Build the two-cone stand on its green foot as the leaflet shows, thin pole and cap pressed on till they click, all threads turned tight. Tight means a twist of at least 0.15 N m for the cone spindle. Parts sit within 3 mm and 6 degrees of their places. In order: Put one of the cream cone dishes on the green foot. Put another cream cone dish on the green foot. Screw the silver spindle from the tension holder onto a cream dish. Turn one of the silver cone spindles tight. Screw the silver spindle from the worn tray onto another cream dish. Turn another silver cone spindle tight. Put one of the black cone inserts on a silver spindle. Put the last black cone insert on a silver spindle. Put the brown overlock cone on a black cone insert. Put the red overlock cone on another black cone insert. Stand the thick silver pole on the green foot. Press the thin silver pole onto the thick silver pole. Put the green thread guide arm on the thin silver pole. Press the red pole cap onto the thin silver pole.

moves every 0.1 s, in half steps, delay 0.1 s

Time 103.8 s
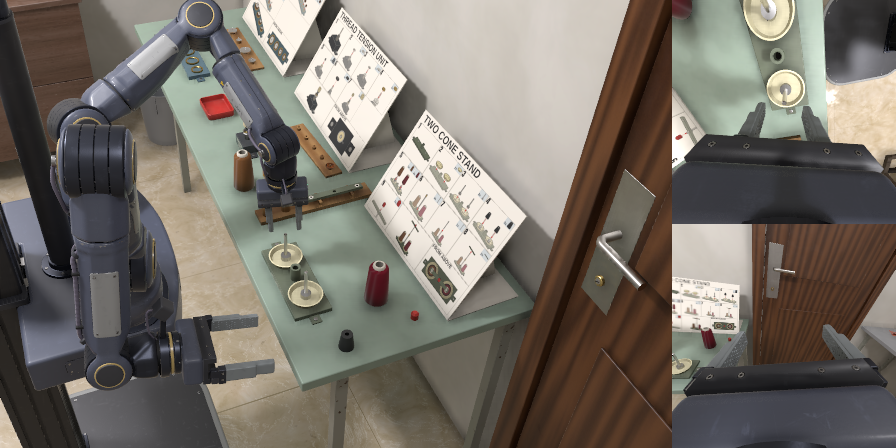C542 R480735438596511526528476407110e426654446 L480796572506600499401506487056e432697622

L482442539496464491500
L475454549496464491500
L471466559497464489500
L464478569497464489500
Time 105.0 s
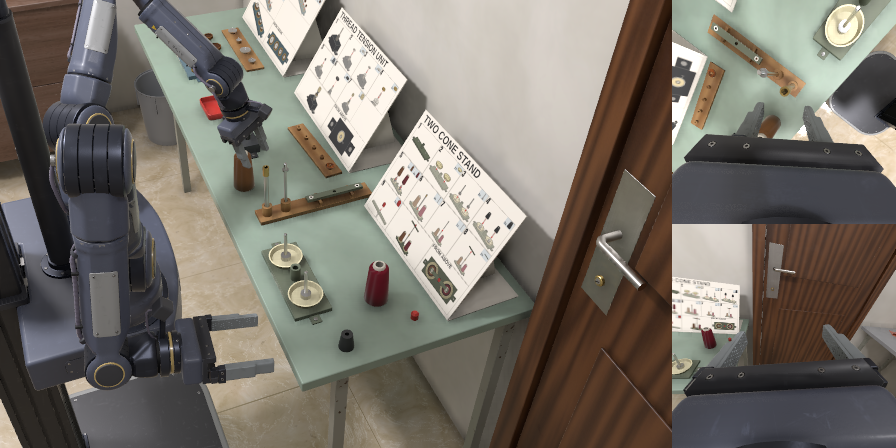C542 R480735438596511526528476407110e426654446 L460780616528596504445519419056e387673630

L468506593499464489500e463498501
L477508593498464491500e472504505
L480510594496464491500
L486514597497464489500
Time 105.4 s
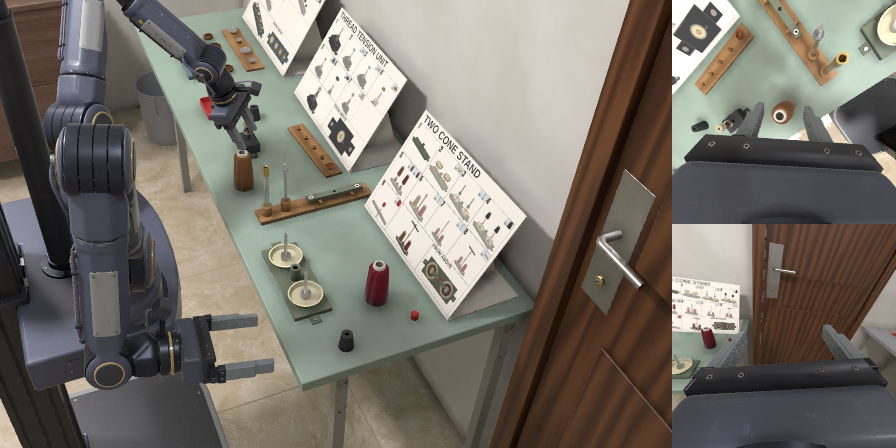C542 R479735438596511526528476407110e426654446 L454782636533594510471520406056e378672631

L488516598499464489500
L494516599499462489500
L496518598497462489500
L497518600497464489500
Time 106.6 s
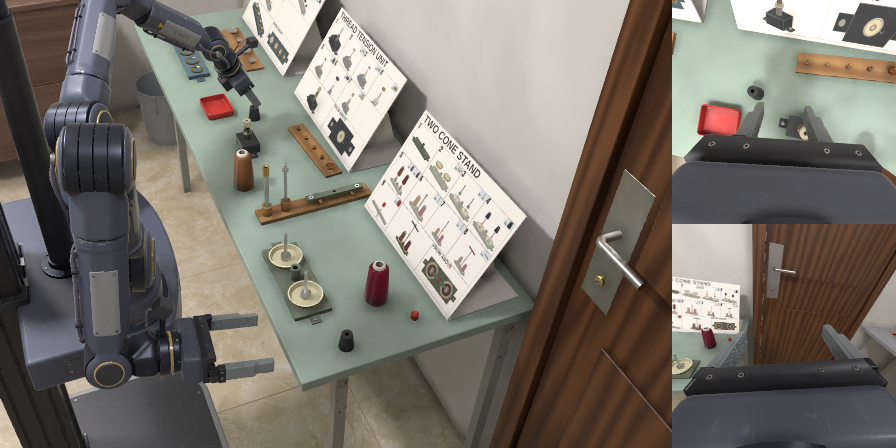C542 R479735438596511526528476407110e426654446 L452794700537587532553509416056e379695647

L497532578496464491500
L498542564498468491500
L497546545500472492500
L498540526500480494500
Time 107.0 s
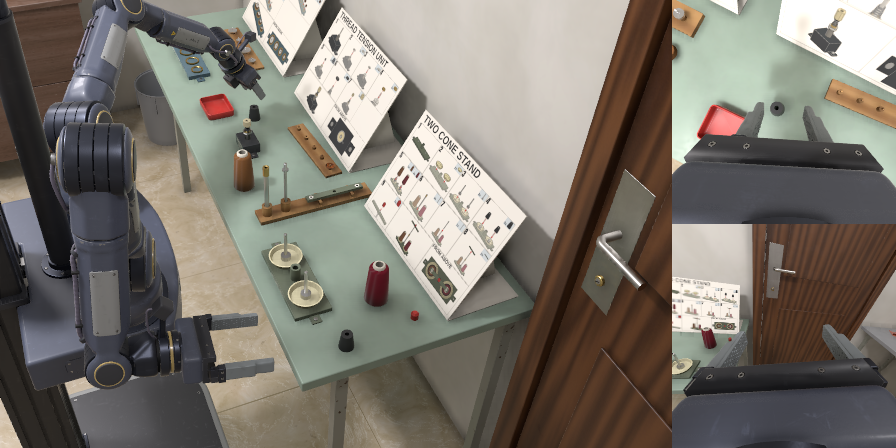C542 R480735438596511526528476407110e426654446 L452802718534586539573502432056e384708651

L501528511501490496500
L500514502
hold
hold
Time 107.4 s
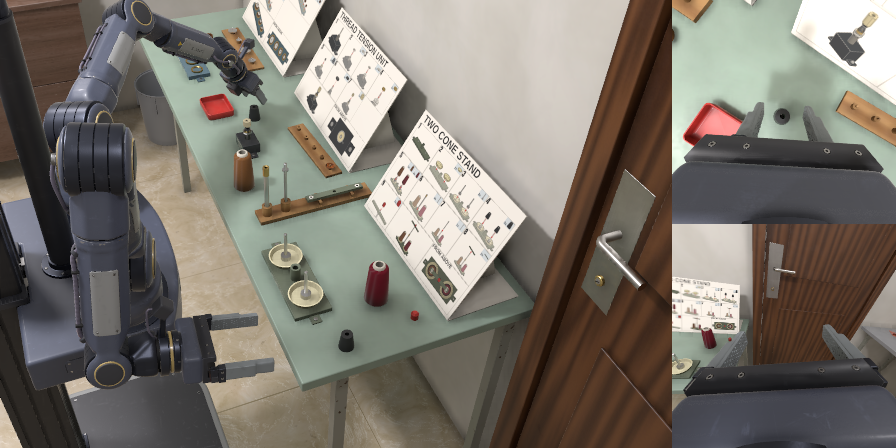C542 R480735438596511526528476407110e426654446 L452809721532585542580500439056e387714652

hold
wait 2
L499496496
hold
hold
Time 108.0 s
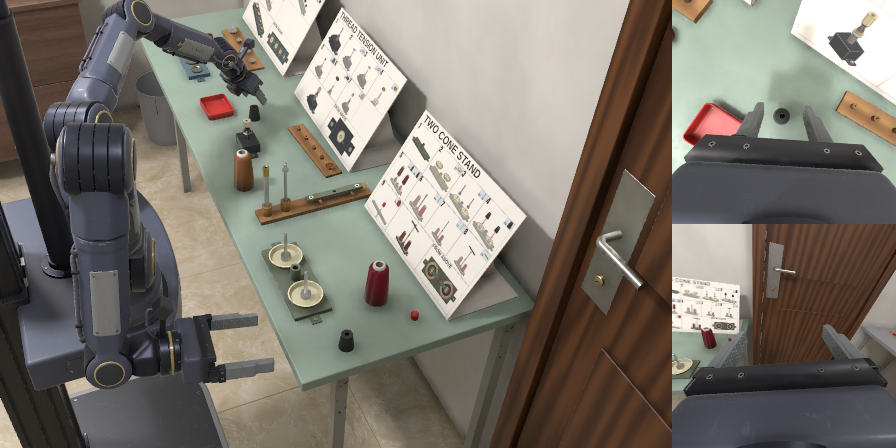C542 R480735438596511526528476407110e426654446 L452809721532585542580500439056e387713652

hold
L499504498
L497512497500498500500
L497526497
L497534497
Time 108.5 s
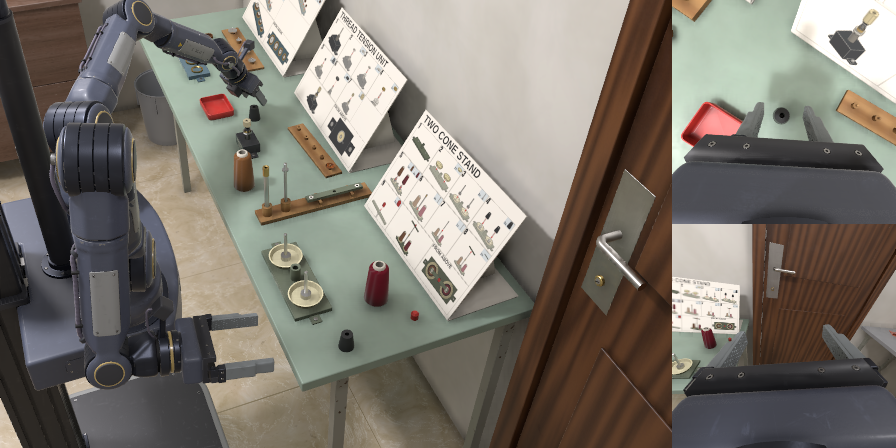C542 R480735438596511526528476407110e426654446 L452810721532585542580500440056e387714652

L497536497
L499534498500500500493
L498522500
L499512498
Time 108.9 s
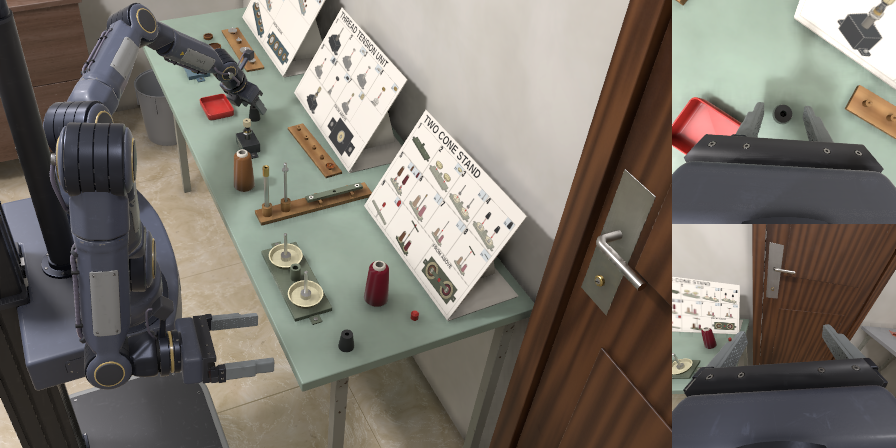C542 R480735438596511526528476407110e426654446 L451818721532585542580500440056e389719653

hold
L499500498
hold
L498498500500500500471
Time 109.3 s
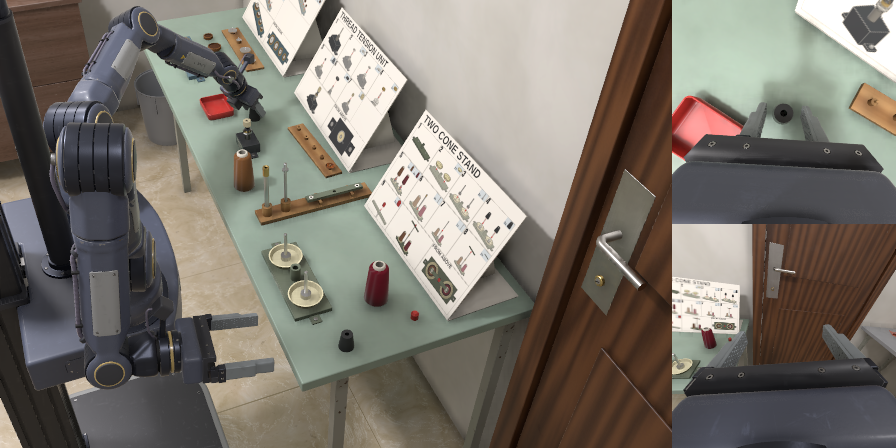C542 R480735438596511526528476407110e426654446 L451820721532585542580500440049e389721653

hold
hold
hold
hold
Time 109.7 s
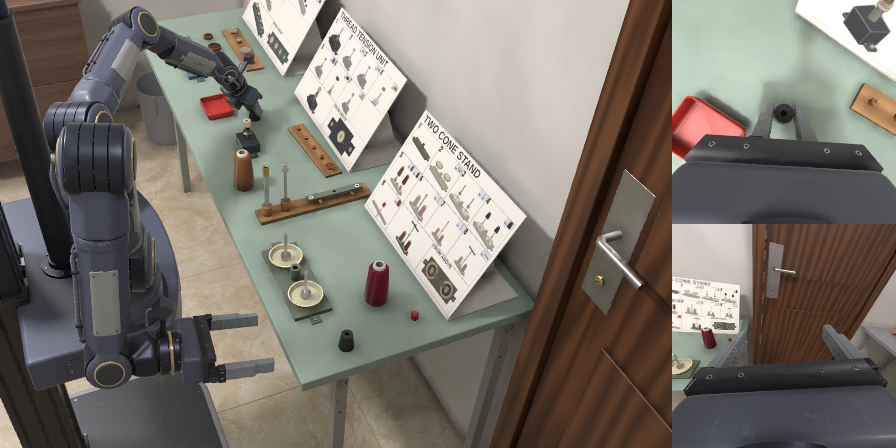C542 R480735438596511526528476407110e426654446 L451820721532585542580500440029e389721653

hold
L499482496502502500500
L500464494502504500500
L502438484500508500500
L501420471498514500500
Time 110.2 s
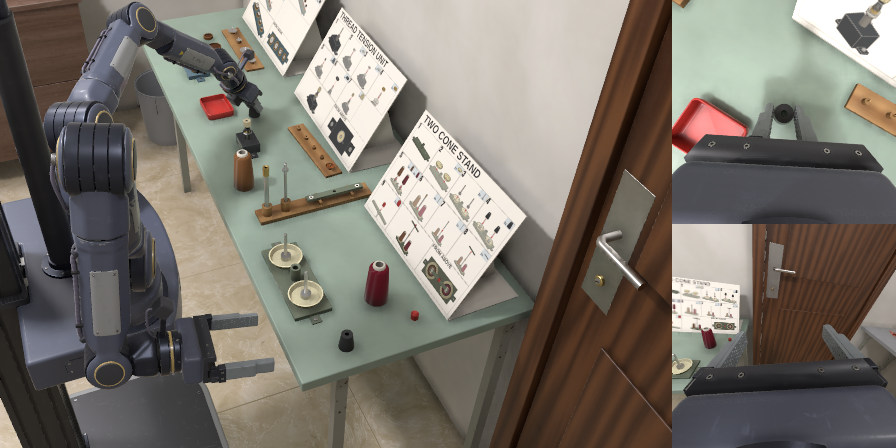C542 R480735438596511526528476407110e426654446 L451815720532585542579501438029e388718653

L500410451500518500500
L501416430500520500500
L504428412500520500500e477412467
L502444403498518500500e485418463
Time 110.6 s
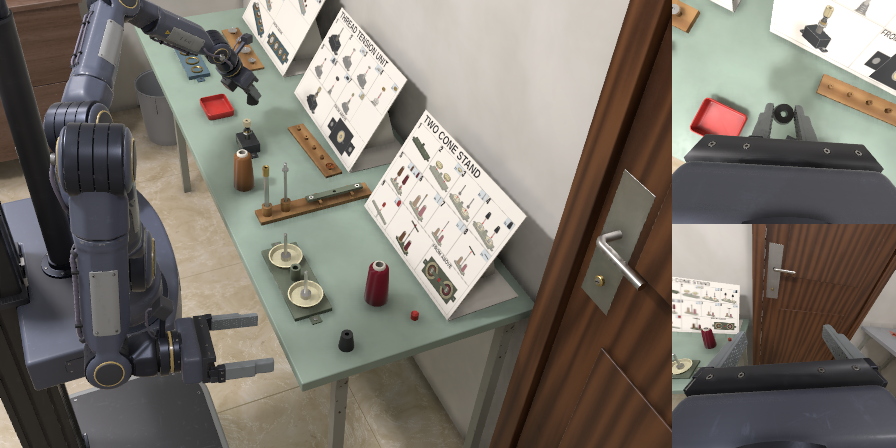C542 R479735438596511526528476407110e426654446 L451797708538585538570501429029e381702649

L502454395498518500500
L500460393500518500500
L503462389500518500500
L502462387500518500500
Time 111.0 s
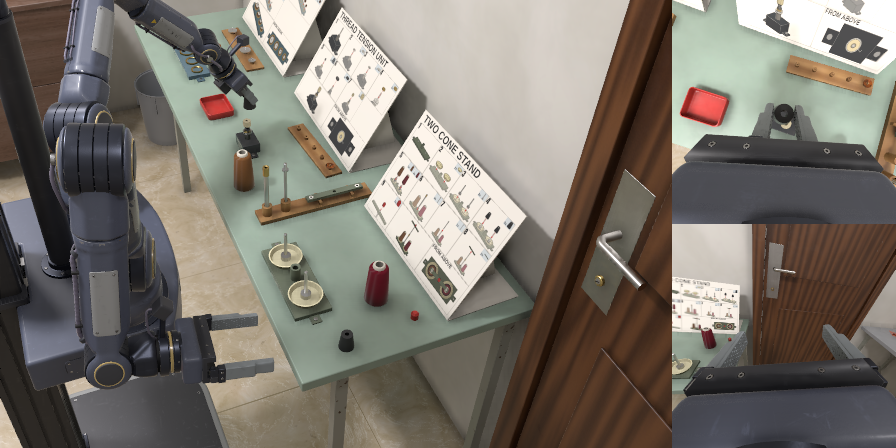C542 R480735438596511526528476407110e426654446 L451788686542585533560501420029e379684640

L501462389498518500500
L503464391498518500500
L503466389500518500500
L505466388500518500500
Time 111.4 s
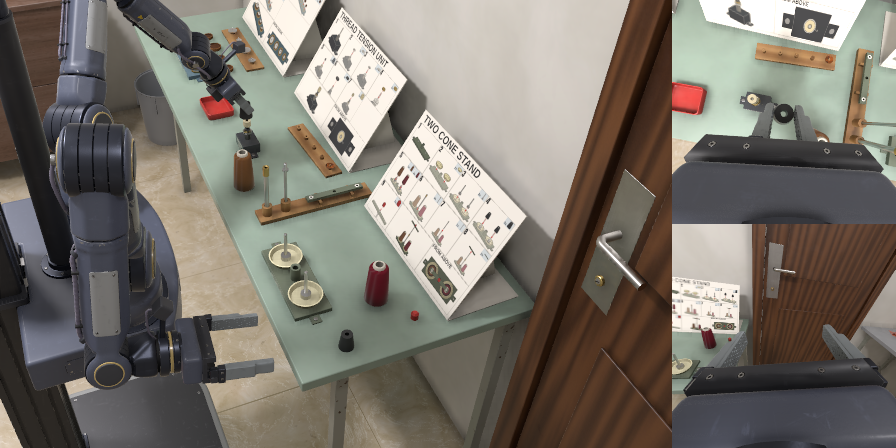C542 R479735438596511526528476407110e426654446 L452780663547584526549500413029e379671629

L507468388500518502500
L509472389498518501500
L518476387498518500500e512466445
L523480390500518500500e521472450
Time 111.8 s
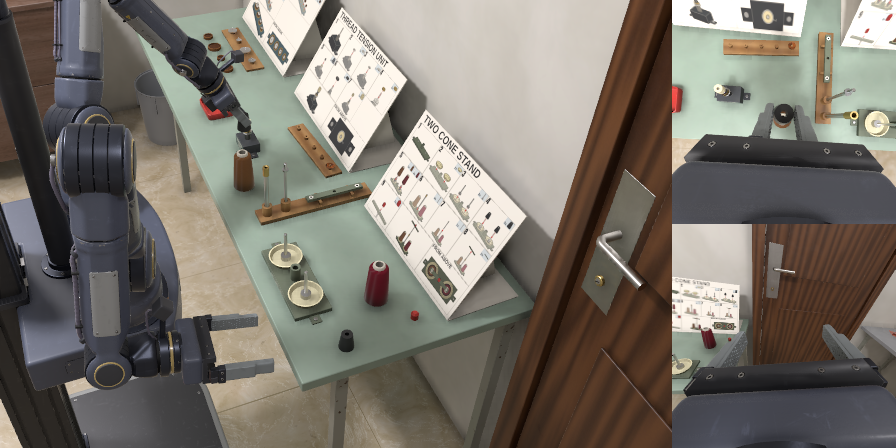C542 R480735438596511526528476407110e426654446 L453773639549585520537500407029e380661616

L532486390500518500500e521482464
L537490392500518500500
L542496397498518500500
L546498398498518500500
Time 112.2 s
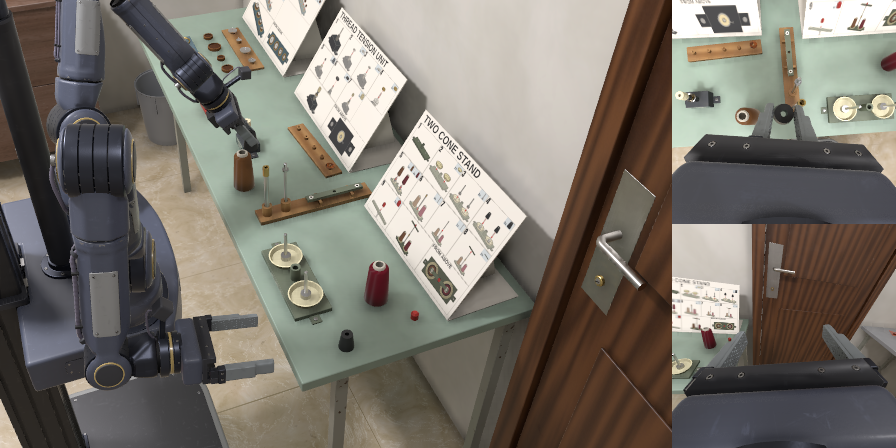C542 R480735438596511526528476407110e426654446 L460770615551585513524501403029e384656608

L548500399500516500500
L551500395500518500500
L550504399500518500500
L548512401498520500500
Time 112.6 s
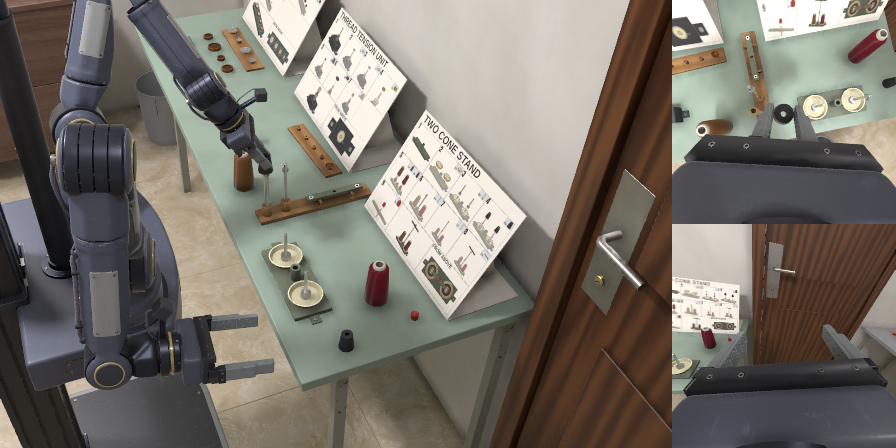C542 R480735438596511526528476407110e426654446 L471770593552585507511501401029e394658607

L544530408499522498500
L539550417500522498500
L530566439500520500500
L520574460498518500500
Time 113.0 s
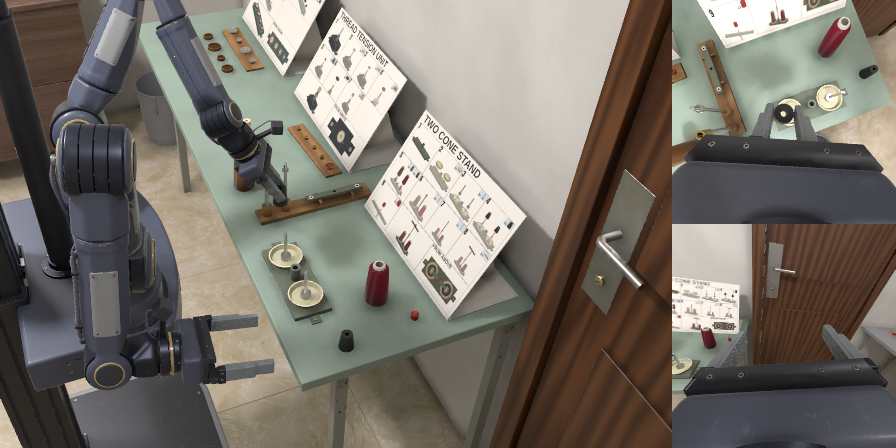C542 R480735438596511526528476407110e426654446 L480778574553585499496501400029e412664606

L508562477498512500500
L502542492500506498500
L498518500
hold
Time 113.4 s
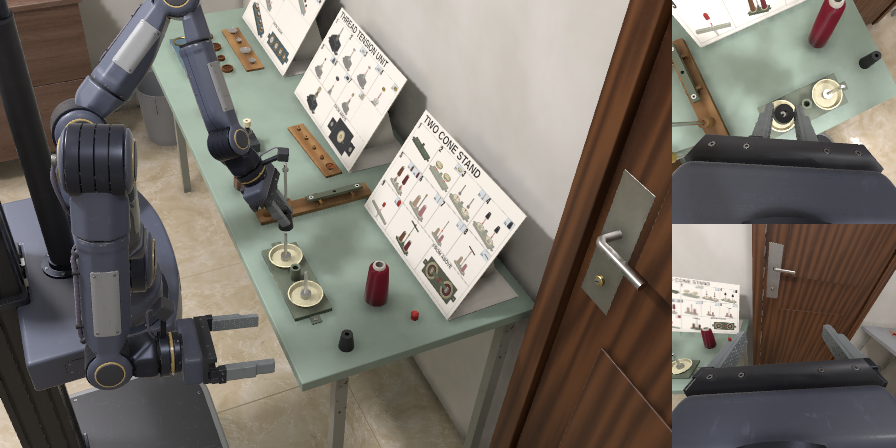C542 R480735438596511526528476407110e426654446 L482790570553585494488501401029e425677611

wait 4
L498500501
L495500503
hold
hold
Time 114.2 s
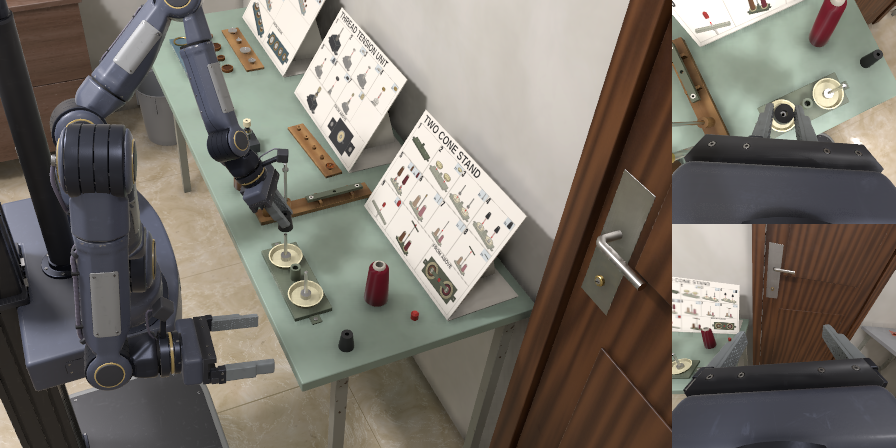C542 R480735438596511526528476407110e426654446 L482791570553585494488501401029e425678612

hold
L500506500
L500512500498500501500
L498516500
L498520500
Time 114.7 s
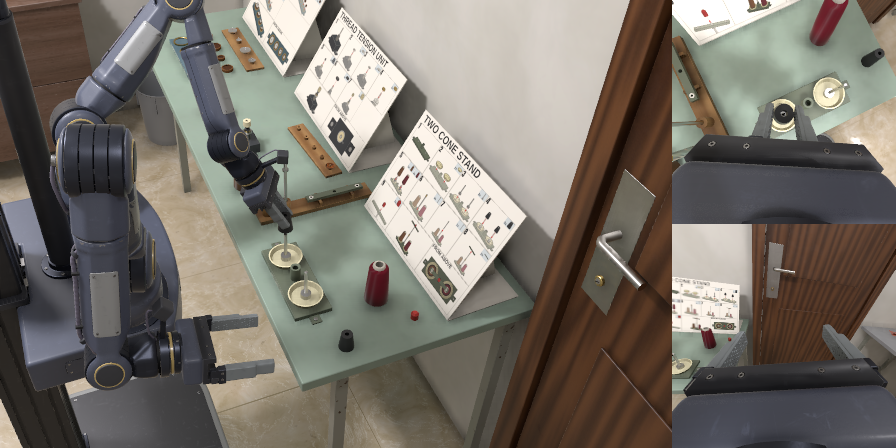C542 R480735438596511526528476407110e426654446 L482792570553585494488500401029e426679613

L498522500
L498524500
L498532501
L498542501
